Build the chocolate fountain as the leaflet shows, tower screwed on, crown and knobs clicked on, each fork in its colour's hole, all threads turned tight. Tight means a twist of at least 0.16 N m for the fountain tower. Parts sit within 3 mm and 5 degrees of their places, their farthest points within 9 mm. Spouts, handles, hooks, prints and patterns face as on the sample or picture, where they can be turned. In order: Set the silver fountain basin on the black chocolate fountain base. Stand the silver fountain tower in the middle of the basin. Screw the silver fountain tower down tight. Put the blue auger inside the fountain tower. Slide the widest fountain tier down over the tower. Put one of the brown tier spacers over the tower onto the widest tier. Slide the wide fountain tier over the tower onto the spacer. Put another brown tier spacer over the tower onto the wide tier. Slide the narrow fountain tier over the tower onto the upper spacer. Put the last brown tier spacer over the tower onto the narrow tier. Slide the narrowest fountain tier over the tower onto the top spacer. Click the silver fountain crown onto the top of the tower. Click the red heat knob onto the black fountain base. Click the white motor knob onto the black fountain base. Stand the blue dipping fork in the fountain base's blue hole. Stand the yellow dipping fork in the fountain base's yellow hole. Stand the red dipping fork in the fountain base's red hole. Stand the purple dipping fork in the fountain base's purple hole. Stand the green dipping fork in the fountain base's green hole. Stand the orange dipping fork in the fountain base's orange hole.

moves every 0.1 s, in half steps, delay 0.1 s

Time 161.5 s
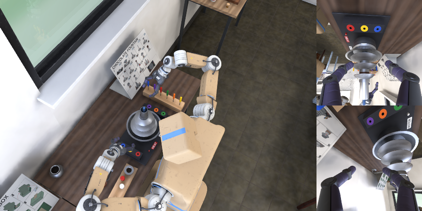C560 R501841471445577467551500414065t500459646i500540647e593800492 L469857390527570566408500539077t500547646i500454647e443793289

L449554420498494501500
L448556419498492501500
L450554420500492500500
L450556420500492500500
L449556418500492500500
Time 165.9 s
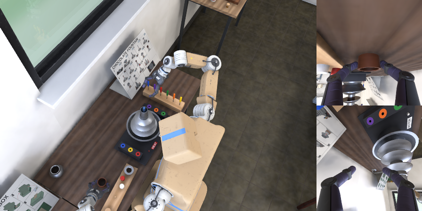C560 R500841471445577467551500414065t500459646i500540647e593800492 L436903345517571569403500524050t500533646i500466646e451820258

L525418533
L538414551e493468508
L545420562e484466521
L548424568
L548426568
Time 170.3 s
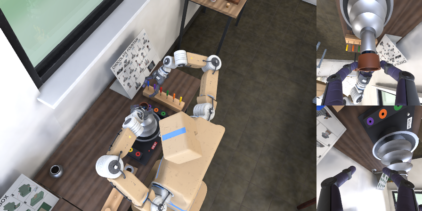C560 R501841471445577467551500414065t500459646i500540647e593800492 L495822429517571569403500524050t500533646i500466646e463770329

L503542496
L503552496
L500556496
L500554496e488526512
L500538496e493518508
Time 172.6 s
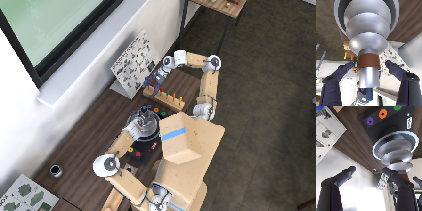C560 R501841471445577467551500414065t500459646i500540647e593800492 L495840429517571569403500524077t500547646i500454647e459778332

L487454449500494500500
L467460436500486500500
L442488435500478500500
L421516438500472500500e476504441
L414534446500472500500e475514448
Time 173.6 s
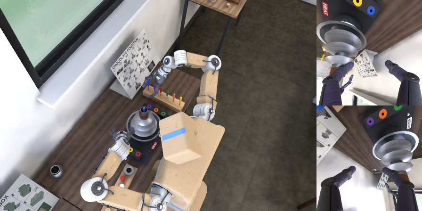C560 R501841471445577467551500414065t500459646i500540647e593800492 L465844405493570571401500490077t500547646i500454647e448780306

L413542453498474501500e485530463
L414542455500472500500e485530465
L413542453500472500500e486534467
L414544455500472500500e487536468
L411544454501472502500
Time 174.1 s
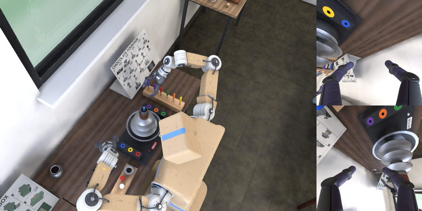C560 R501841471445577467551500414065t500459646i500540647e593800492 L441855394477570567406501467077t500547646i500454647e444789296

L413542453501472502500
L413544453500472500500
L414542455500474500500
L414542455500474500500
L413542453501472502500e496526491
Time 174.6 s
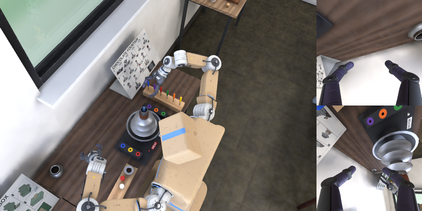C560 R501841471445577467551500414065t500459646i500540647e593800492 L420866384463570560415501447077t500547646i500454647e441799288

L413542453501472502500
L415542457500472500500
L415542457500472500500
L412542456500472500500
L411542454501472502500
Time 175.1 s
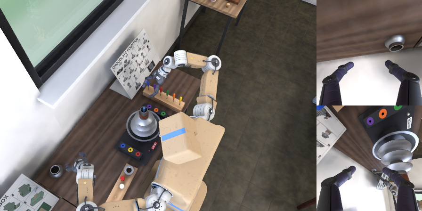C560 R501841471445577467551500414065t500459646i500540647e593800492 L397878372450571550431501428077t500547646i500454647e440806287

L420540458501474502500
L432534464498478501500
L447524472500484500500e494514525
L466514481501488502500e499512521
L484504490
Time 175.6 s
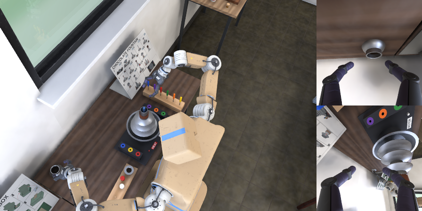C560 R500841471445577467551500414065t500459646i500540647e593800492 L374890361440571536449501414077t500547646i500454647e439813291

L496500495
hold
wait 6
L502498499
L503498501
hold
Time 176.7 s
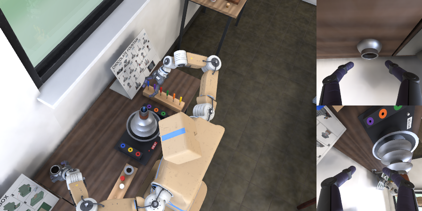C560 R500841471445577467551500414065t500459646i500540647e593800492 L372891360438570535451501413077t500547646i500454647e439814291

hold
hold
L497504499t500495500i500505500
L492510502
L487520504i500505500
L483526506t500495500i500505500
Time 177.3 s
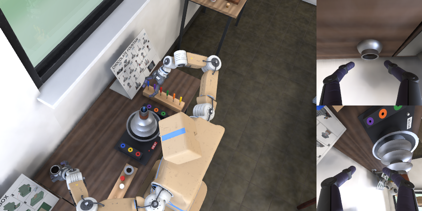C560 R501841471445577467551500414065t500459646i500540647e593800492 L371892361438570535451501413070t500543646i500457647e439815293

L485530505i500505500
L484526503t500495500i500505500
L488518503t500495500i500505500
L492510502t500495500i500505500
Lt500495500i500505500
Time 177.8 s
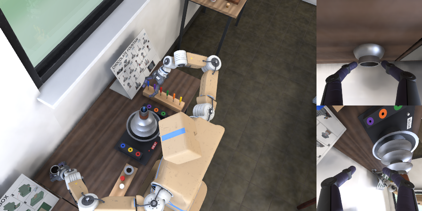C560 R500841471445577467551500414065t500459646i500540647e593800492 L366899362438570535451501413057t500537646i500464647e439821298

L501500497t500495500i500505500
Lt500499500i500502500
Lt500496499i500507499
L502498499t500494499i500511498
L502496499
L504484498t500493499i500511498
L506466495
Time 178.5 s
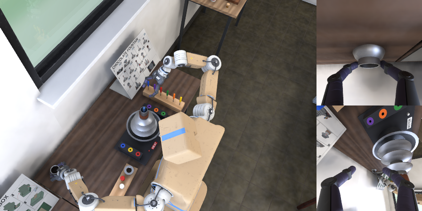C560 R501841471445577467551500414065t500459646i500540647e593800492 L366900363438570535451500413050t500533646i500467647e439822299

L516434488500510500500
L527408478500522500500e504436443
L543398468500530500500
L553402463500532500500
L560404458500534500500
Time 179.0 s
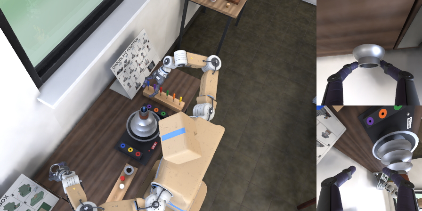C560 R501841471445577467551500414065t500459646i500540647e593800492 L371883359443570542441500419050t500533646i500467647e440810287

L559406461500532500500
L559406461500532500500
L559406461499534498500
L561408460499534498500
L561408460500534500500
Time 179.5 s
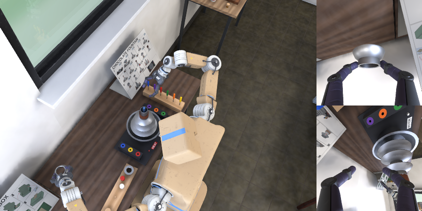C560 R500841471445577467551500414065t500459646i500540647e593800492 L388858348459570558419500442050t500533646i500467647e449801265

L562408459500534500500e537478458
L561410462499532498500e532476469
L556416464499530498500e526480476
L546432471499524498500e519484484
L533452480500518500500
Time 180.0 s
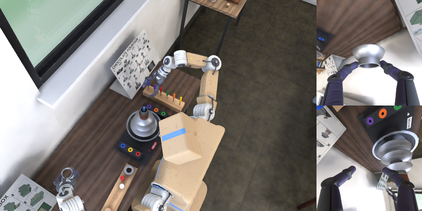C560 R500841471445577467551500414065t500459646i500540647e593800492 L403836339476570567406500466050t500533646i500467647e458796253

L521470488500510500500
L510482493500506500500
L505492497
hold
hold
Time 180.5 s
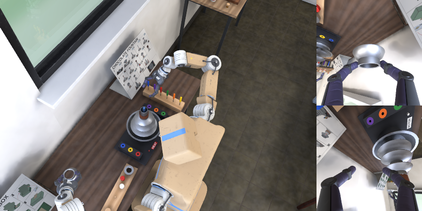C560 R500841471445577467551500414065t500459646i500540647e593800492 L407831337480570569404500472050t500533646i500467647e460795252

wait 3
R502494499 L502492499
R502482499e491500504 L502480499e489498505
R504466498e487492506 L504466498e484492508
R504454498e487480506 L504454498e485482510
R502446499e484474503 L504446498e485474511
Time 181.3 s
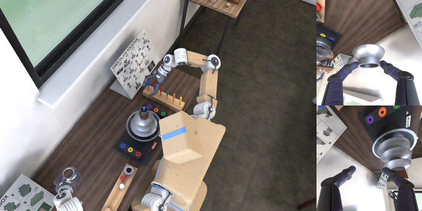C560 R500837471445577467551500414065t500459646i500540647e592799492 L407827337480570569404500472050t500533646i500467647e459794252

R502450499e484472503 L502448499e486472513
R502456499e488472503 L502456499e489472510
R502460499e490472503 L503460501e491472509
R502462499e492474502 L503462501e490474507
R502460499e492472502 L502460499e491470509
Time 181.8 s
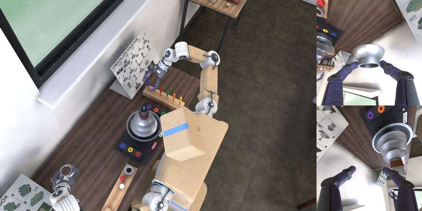C560 R501825471445577467551500414065t500459646i500540647e589792493 L407815337480570569404500473050t500533646i500467647e456787254

R502460499e490472503 L502460499e493472508
R502466499e490476503 L504464498e493474508
R502466499e490478503 L504464498e489478510
R502468499e490480503 L502468499e489480510
R502480499e490490503 L503482501e490490507
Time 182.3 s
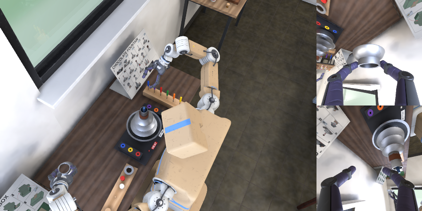C560 R500817471445577467551500414065t500459646i500540647e587785493 L407806337480570568404500473050t500533646i500467647e455781256

Re492500502 L503492501e492498506
hold
hold
hold
hold
B499498500
